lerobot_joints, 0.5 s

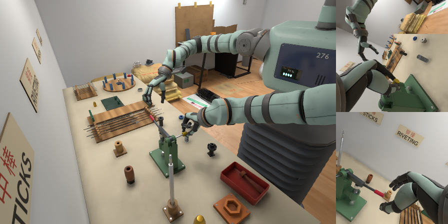R joints 3 82 -1 120 72 -49 62, 473 -364 218, 22 29 -93, 97 -9 21, 45, tips 12 11 105, 17 68 106, 3 68 106. L joints 99 18 -100 83 79 -15 5, 457 -190 153, 28 -22 -93, 9 97 -21, 4, tips 13 -28 104, 13 -52 105, 5 -38 52. Torso joints 254. Camera 806 206 578, -48 -70 -53, -81 58 -4
{"right_j1.pos": 3.0, "right_j2.pos": 81.6, "right_j3.pos": -0.8, "right_j4.pos": 119.9, "right_j5.pos": 72.3, "right_j6.pos": -48.6, "right_j7.pos": 62.1, "right_grip.pos": 56, "right_thumb_x.pos": 12.2, "right_thumb_y.pos": 10.8, "right_thumb_z.pos": 104.7, "right_index_x.pos": 17.5, "right_index_y.pos": 68.1, "right_index_z.pos": 105.7, "right_middle_x.pos": 3.2, "right_middle_y.pos": 68.4, "right_middle_z.pos": 105.5, "left_j1.pos": 98.5, "left_j2.pos": 17.8, "left_j3.pos": -99.7, "left_j4.pos": 82.9, "left_j5.pos": 78.7, "left_j6.pos": -15.0, "left_j7.pos": 5.5, "left_grip.pos": 5, "left_thumb_x.pos": 12.6, "left_thumb_y.pos": -28.5, "left_thumb_z.pos": 104.5, "left_index_x.pos": 12.9, "left_index_y.pos": -52.1, "left_index_z.pos": 104.6, "left_middle_x.pos": 5.4, "left_middle_y.pos": -37.6, "left_middle_z.pos": 52.4, "t1.pos": 254.5}

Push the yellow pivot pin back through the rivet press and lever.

{"right_j1.pos": 3.0, "right_j2.pos": 81.6, "right_j3.pos": -0.8, "right_j4.pos": 119.9, "right_j5.pos": 72.3, "right_j6.pos": -48.5, "right_j7.pos": 62.1, "right_grip.pos": 55, "right_thumb_x.pos": 12.3, "right_thumb_y.pos": 10.2, "right_thumb_z.pos": 104.7, "right_index_x.pos": 17.5, "right_index_y.pos": 68.2, "right_index_z.pos": 105.7, "right_middle_x.pos": 3.2, "right_middle_y.pos": 67.8, "right_middle_z.pos": 105.5, "left_j1.pos": 96.0, "left_j2.pos": 15.9, "left_j3.pos": -96.4, "left_j4.pos": 74.3, "left_j5.pos": 102.7, "left_j6.pos": -17.8, "left_j7.pos": -20.7, "left_grip.pos": 0, "left_thumb_x.pos": 13.1, "left_thumb_y.pos": -36.6, "left_thumb_z.pos": 102.3, "left_index_x.pos": 13.8, "left_index_y.pos": -44.7, "left_index_z.pos": 102.9, "left_middle_x.pos": 5.4, "left_middle_y.pos": -37.7, "left_middle_z.pos": 52.3, "t1.pos": 254.5}
